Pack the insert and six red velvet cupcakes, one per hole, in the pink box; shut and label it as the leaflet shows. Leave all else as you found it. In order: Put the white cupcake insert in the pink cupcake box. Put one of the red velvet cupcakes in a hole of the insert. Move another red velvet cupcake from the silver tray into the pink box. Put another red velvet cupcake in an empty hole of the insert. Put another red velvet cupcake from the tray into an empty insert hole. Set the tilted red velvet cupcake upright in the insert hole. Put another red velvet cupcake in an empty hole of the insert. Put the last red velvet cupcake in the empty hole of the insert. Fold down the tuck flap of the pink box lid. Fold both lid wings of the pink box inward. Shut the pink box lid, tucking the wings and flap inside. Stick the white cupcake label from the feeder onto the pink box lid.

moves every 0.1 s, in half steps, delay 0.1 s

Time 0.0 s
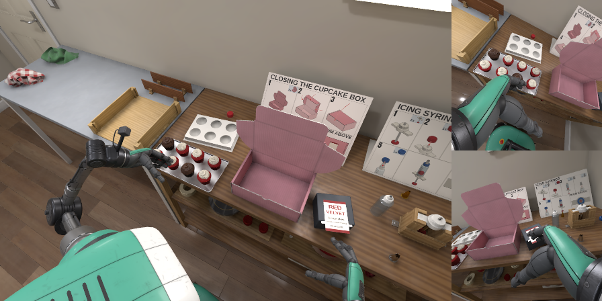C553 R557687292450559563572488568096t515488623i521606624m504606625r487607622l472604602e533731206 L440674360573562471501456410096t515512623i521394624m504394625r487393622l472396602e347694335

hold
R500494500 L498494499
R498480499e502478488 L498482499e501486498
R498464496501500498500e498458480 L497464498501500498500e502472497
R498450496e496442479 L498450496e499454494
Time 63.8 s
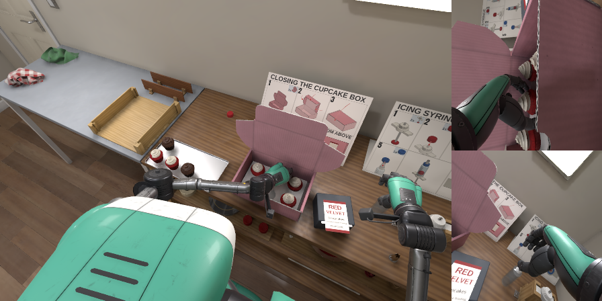C553 R605671334514590542528456585034t515523625i521571625m504571625r488572622l472574610e576682223 L539719377493577564404512476068t515495624i523412625m506412625r490460566l479461559e433681350

L501454485
L502436483e505476513
L498428484498500500500t500502500i500498500m500497500
L481420490496500501500t500504500i500496500m500495500
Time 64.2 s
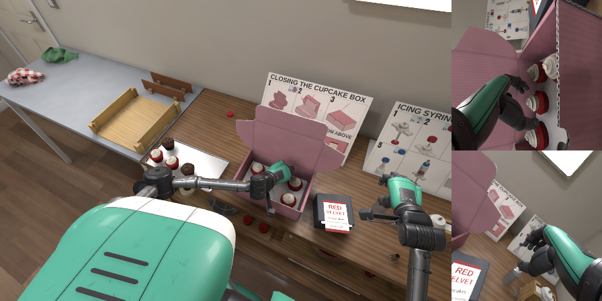C553 R605671334514590542528456585034t515523625i521571625m504571625r488572622l472574610e577682223 L539711375494577564404512476068t515495624i523412625m506412625r490459566l478461560e434678351

L460420497492500500500m500496500
L429444512487500499500
L403476523483500498500
L388496530481498498500e384486506
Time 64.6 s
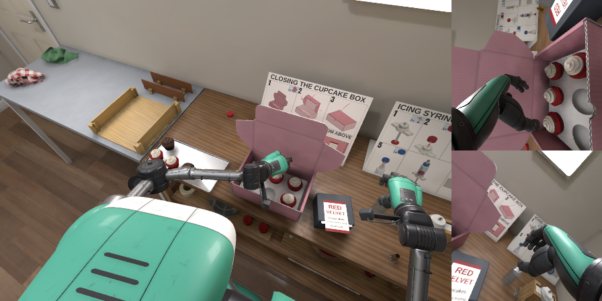C553 R605671334513590542528456585034t515523625i521571625m504571625r488572622l472574610e576682223 L534697374494579561404511476075t515498624i523408625m506408625r490459566l478461560e428673355

L384500531481498498500e381478499
L386498530479500499500
L387500528479500499500
L388498530479500499500
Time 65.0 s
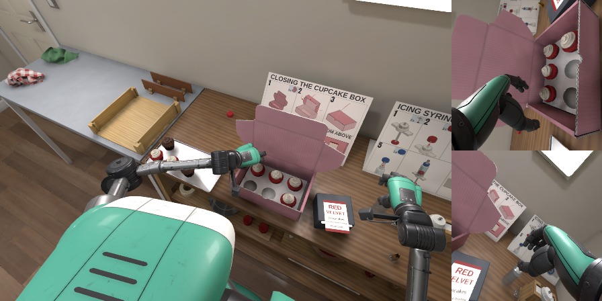C553 R605671334513590542528456585034t515523625i521571625m504571625r488572622l472574610e576682223 L511696379495586550404510474076t515498624i523408625m506408625r490459566l478461560e403670355

L386500530479498499500
L386498530479498499500
L388498530481500496500
L388498530481500496500
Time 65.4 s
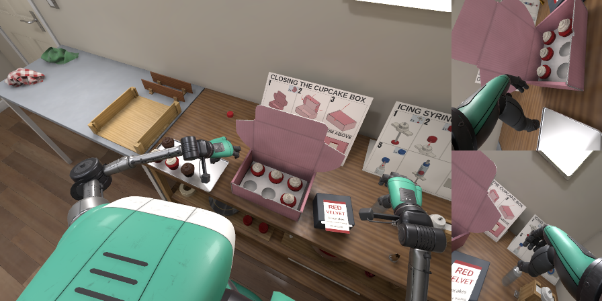C553 R605671334513590542528456585034t515523625i521571625m504571625r488572622l472574610e576682223 L485696386496593535404506472076t515498624i523408625m506408625r490459566l478461560e381662348

L388500530479500499500
L388498530479500499500
L390498530479500499500
L390498530481498496500
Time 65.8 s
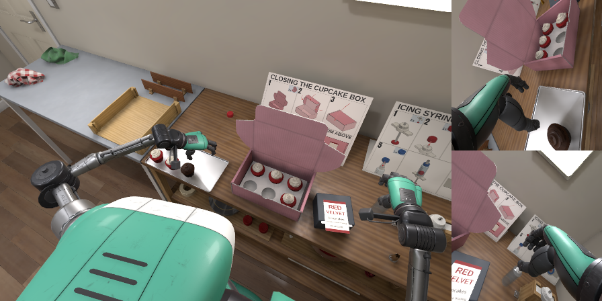C553 R605671334513590542528456585034t515523625i521571625m504571625r488572622l472574610e576682223 L465697391497597524404504472076t515498624i523408625m506408625r490459566l478461560e365649337

L390500530481498496500
L392502529479500497500
L398506528479500499500
L419524521485500499500
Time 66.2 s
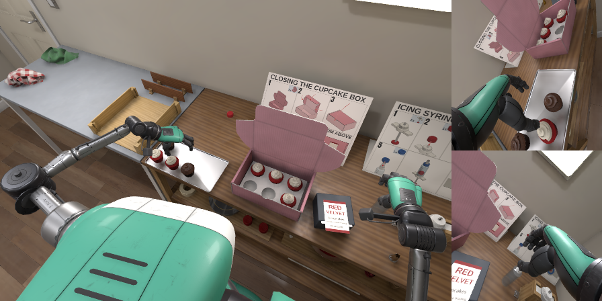C553 R605671334513590542528456585034t515523625i521571625m504571625r488572622l472574610e576682223 L439697398499600508405502470076t515498624i523408625m506408625r490459566l478461560e358640329

L444540515489500498500
L473540506
L490530502
L500516500
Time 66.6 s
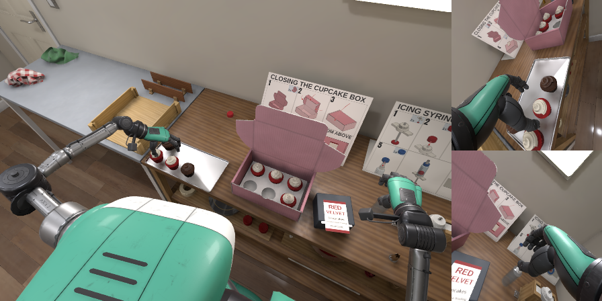C553 R605671334514590542528456585034t515523625i521571625m504571625r488572622l472574610e576682223 L426703401501600500405501470076t515498624i523408625m506408625r490459566l478461560e357639328

hold
hold
hold
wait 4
L500522500
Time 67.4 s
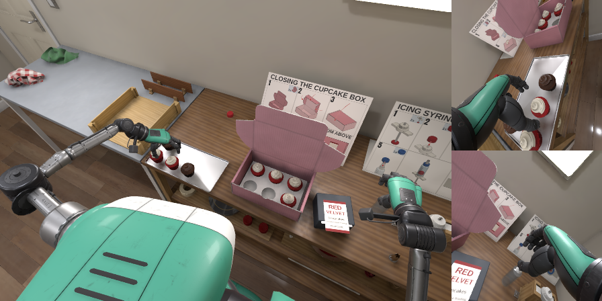C553 R605671334514590542528456585034t515523625i521571625m504571625r488572622l472574610e576682223 L426706401500600500405500470076t515498624i523408625m506408625r490459566l478461560e358639328

L500548500
L500566500
L498566500t500496500i500503500m500503500
L498550500t500490500i500509500m500509500
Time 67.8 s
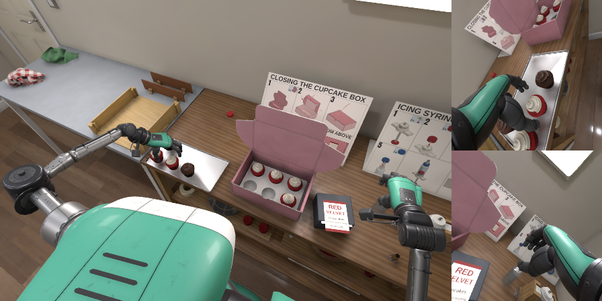C553 R605671334514590542528456585034t515523625i521571625m504571625r488572622l472574610e576682223 L426714401500600500405500470076t515498624i523408625m506408625r490459566l478461560e358642329

L498530499t500487500i500513500m500512500
L500512500t500488500i500512500m500512500
Lt500498500i500501500m500501500
Lt500495500i500501500m500500499r500500498l500500498
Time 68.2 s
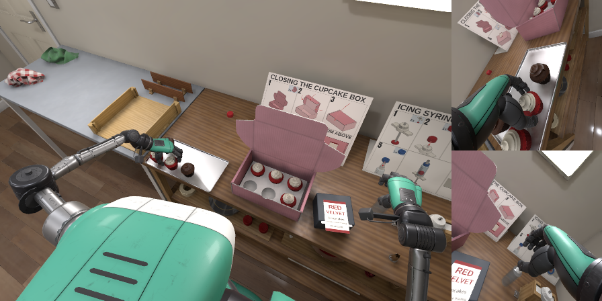C553 R605671334514590542528456585034t515523625i521571625m504571625r488572622l472574610e576682223 L426721401500600500405500470058t515489624i523417625m506417625r490459566l478461560e359644330

Lm500499500r500500497l501500497
Lt500493500i500502500m500502500
Li500503500m500503500r500500497l501499497
Lt501495500m500504500r500500497
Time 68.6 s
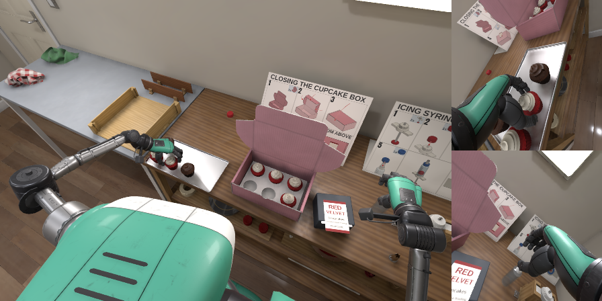C553 R605671334514590542528456585034t515523625i521571625m504571625r488572622l472574610e576682223 L426721401500600500405500470056t515488624i524417625m506416625r490460563l479461557e359644330

Li500504500l500500498
L500484500r499499498l500499498
L500458500t501494500
L502428500
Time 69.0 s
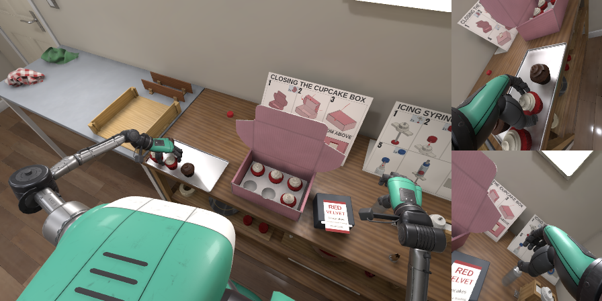C553 R605671334514590542528456585034t515523625i521571625m504571625r488572622l472574610e576682223 L426719401500600500405500470054t515488625i524419625m506418625r490459560l479460554e359644330

L505404497
L522398489
L546410479
L571438471
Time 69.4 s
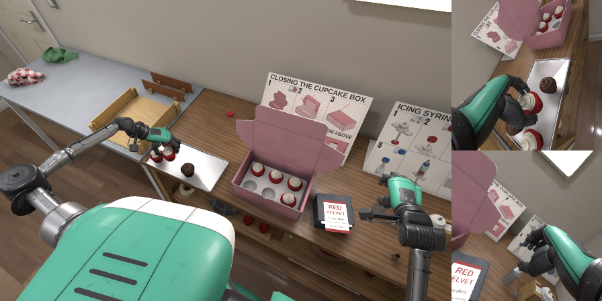C553 R605671334514590542528456585034t515523625i521571625m504571625r488572622l472574610e576682223 L429701399500600500405500470053t516487625i524419625m506418625r490459560l479459554e358639328

L590468465t500494499i499504499m500504499r500499499
L602490460498500500500
L606496459
L605498457e537540543
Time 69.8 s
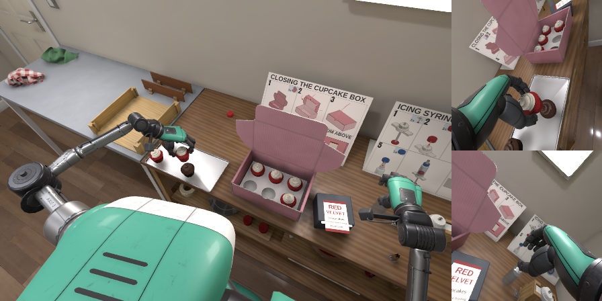C553 R605671334514590542528456585034t515523625i521571625m504571625r488572622l472574610e576682223 L445694393500600500405500470052t515486624i523420625m506419625r490458559l479459554e360643332

L603500458e543538545
L603500458e552542547
L605500457500500500500e561544550
L606498459
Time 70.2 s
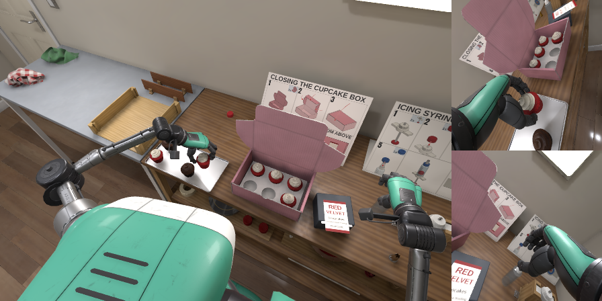C553 R605671334514590542528456585034t515523625i521571625m504571625r488572622l472574610e577682223 L470694383500600500405500470051t515486624i523420625m506420625r490458559l479459554e369652341

L606500459
L603500458
L603498458
L603498458
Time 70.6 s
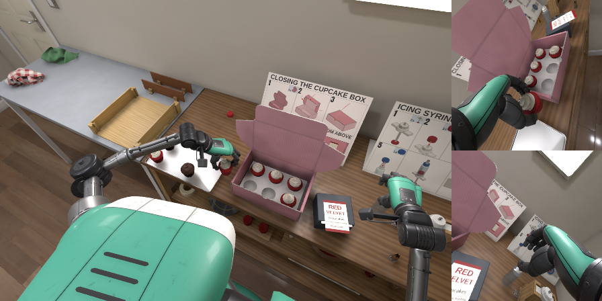C553 R605671334514590542528456585034t515523625i521571625m504571625r488572622l472574610e577682223 L492694374500600500404500470051t515486624i523420625m506420625r490458559l479459554e384660351

L605498457
L605498457
L605500457
L596504461e593506511
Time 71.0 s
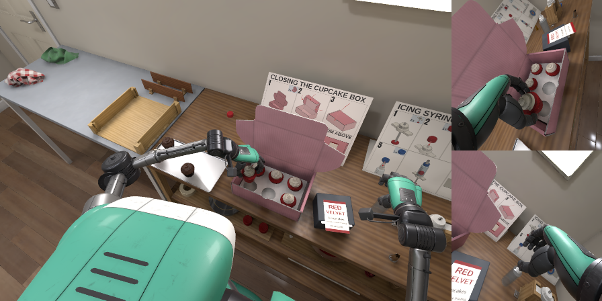C553 R605671334514590542528456585034t515523625i521571625m504571625r488572622l472574610e577682223 L513694366500600500404500471050t515485624i523420625m506420625r490458559l479459554e405666357

L583514468e579504504
L557524481
L529528493500498498500
L506524501
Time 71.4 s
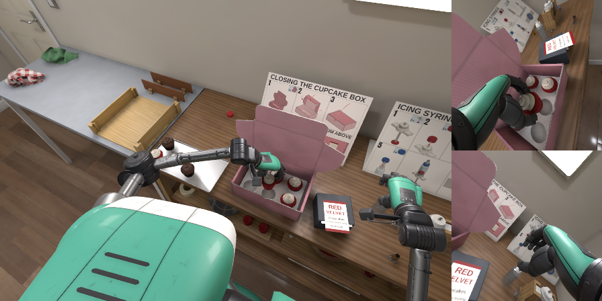C553 R605671334514590542528456585034t515523625i521571625m504571625r488572622l472574610e577682223 L529697360500600500404500471050t515485624i523420625m506420625r490458559l479459554e422667358

Lt499494500i500503501m500503500
L498502500
L500500500
hold
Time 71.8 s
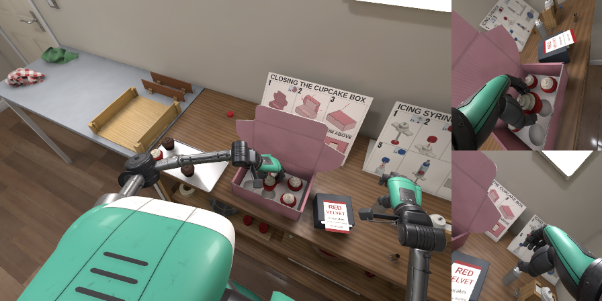C553 R605671334514590542528456585034t515523625i521571625m504571625r488572622l472574610e577682223 L529700360500600500405500470050t514485624i523420626m506420625r490458559l479459554e422669357

hold
L500518502
L502538501
L504556501
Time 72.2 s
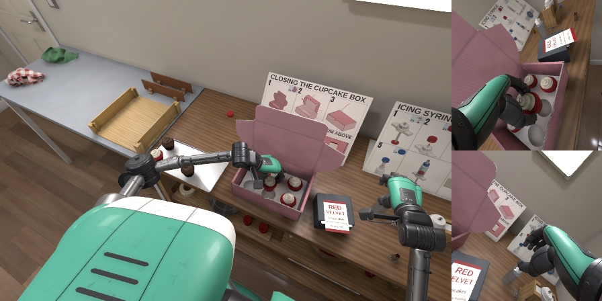C553 R605671334514590542528456585034t515523625i521571625m504571625r488572622l472574610e577682223 L529702360500600500405500470050t514485625i523421626m506420625r490458559l479459554e422669357

L502560501
L500554500
L500542500
L500534500
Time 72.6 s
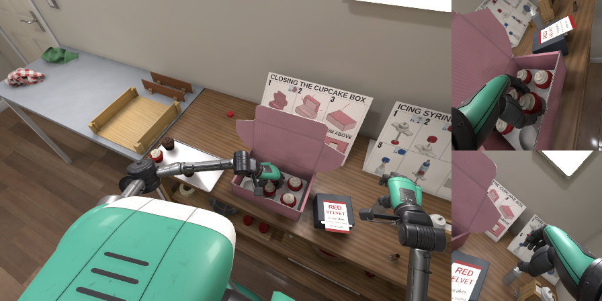C553 R605671334513590542528456585034t515523625i521571625m504571625r488572622l472574610e577682223 L530713360500600500405500470050t514485625i523421626m506420625r490458559l479459554e421674355

L500530498t501495499
L500524498
L500516500t501496500m500502500
L500508500t500499500i500501500m500501500
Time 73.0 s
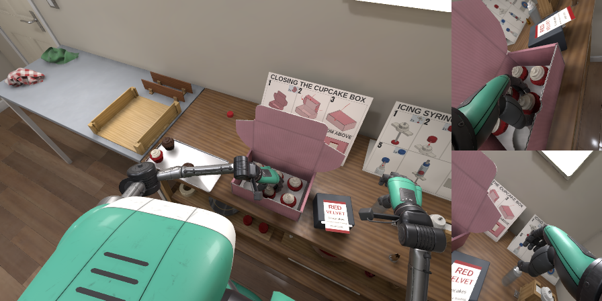C553 R605671334514590542528456585034t515523625i521571625m504571625r488572622l472574610e577682223 L530720360500600500405500470050t515485624i523421626m506420625r490458559l479459554e421676354

L498502500t499500500i500499500m500499500
Lt500501500i500498500m500498500
Lt500502500i500497500m500497500
Lt500503500i500497500m500497500
Lt500506500i500495500m500495500r500500501l500500501
Lm500497500r500500502
